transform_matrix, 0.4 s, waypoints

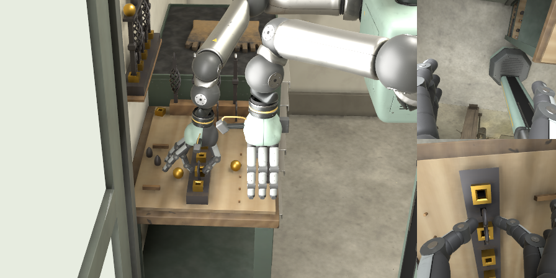R 563 -24 946, 10 0 -100, 99 -3 10, 20, tips 0 -21 145, 23 89 139, 0 17 146, -23 89 139. L 409 339 1183, 0 0 -100, 0 -100 0, 126, tips 0 76 145, 23 -74 147, 0 -74 147, -23 -74 147. Base. Camera 479 1578 2025, 3 -85 -52, -100 -3 -1
right matrix: 0.030 0.995 0.095 0.563 1.000 -0.030 0.001 -0.024 0.004 0.095 -0.995 0.946; gripper: 0.020; thumb: 0.000 -0.021 0.145; index: 0.023 0.089 0.139; middle: 0.000 0.017 0.146; ring: -0.023 0.089 0.139
left matrix: 1.000 0.000 -0.002 0.409 0.000 -1.000 0.000 0.339 -0.002 0.000 -1.000 1.183; gripper: 0.126; thumb: 0.000 0.076 0.145; index: 0.023 -0.074 0.147; middle: 0.000 -0.074 0.147; ring: -0.023 -0.074 0.147
base: 0.000 0.000 0.000

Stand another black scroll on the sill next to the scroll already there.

right matrix: 0.030 0.995 0.094 0.562 1.000 -0.031 0.000 -0.030 0.003 0.094 -0.996 0.970; gripper: 0.026; thumb: 0.000 -0.023 0.145; index: 0.023 0.102 0.130; middle: 0.000 0.021 0.147; ring: -0.023 0.101 0.130
left matrix: 1.000 0.000 -0.002 0.408 0.000 -1.000 0.001 0.339 -0.002 -0.001 -1.000 1.183
